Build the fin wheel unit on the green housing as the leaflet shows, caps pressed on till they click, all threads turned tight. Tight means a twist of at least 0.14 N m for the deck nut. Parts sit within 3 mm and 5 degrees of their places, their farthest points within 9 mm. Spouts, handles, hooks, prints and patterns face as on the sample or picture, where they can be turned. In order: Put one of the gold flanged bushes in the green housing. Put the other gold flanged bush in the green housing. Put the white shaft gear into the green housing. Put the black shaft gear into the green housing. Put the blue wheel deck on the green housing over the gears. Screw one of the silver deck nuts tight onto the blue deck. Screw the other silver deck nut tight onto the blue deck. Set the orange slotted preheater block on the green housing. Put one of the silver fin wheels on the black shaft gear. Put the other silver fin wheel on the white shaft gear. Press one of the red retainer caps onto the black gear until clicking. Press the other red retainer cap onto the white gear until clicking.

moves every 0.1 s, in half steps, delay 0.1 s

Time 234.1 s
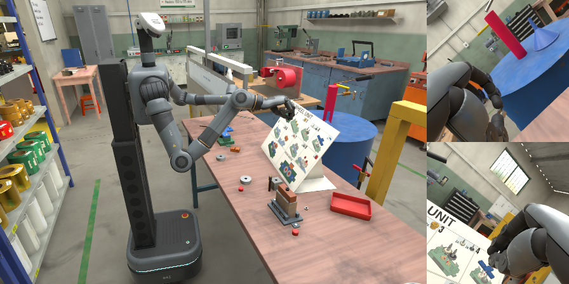C527 R573594487564576498576436498000t516541623i524552625m506550624r487541561e461635470 L568636635545589510412546490001t517468608i525445609m506455565r487458558e439620650

L471430426496496466500
L463438421492498469500
L456450415490498477500
L448460412487498489500e477532456
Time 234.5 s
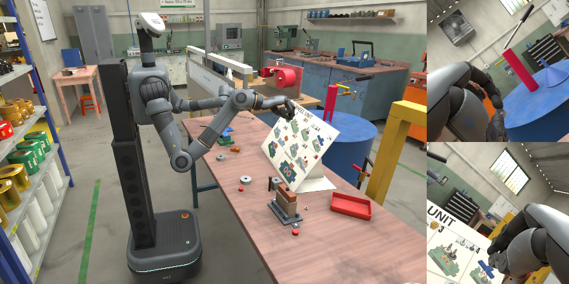C527 R573594487564576498576436498000t516541623i524552625m506550624r487541561e462635470 L561621619565576508425565487001t517468608i525445609m506455565r487458558e432630640

L444470412484498497500e480524463
L442482414484500501500
L436492415484500505500
L433504419485498515500
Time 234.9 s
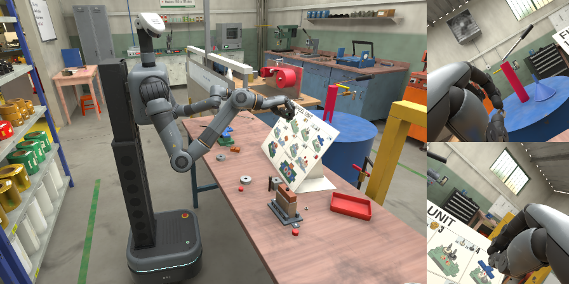C527 R573594487564576498576436498000t516541623i524552625m506550624r487541561e462635470 L549616599567575500427565478001t517468608i525445609m506455565r487458558e427636630

L433514421486498525500
L435526429490498533500e505512462
L436536438493498538500e508510464
L439546448497498538500e504508464
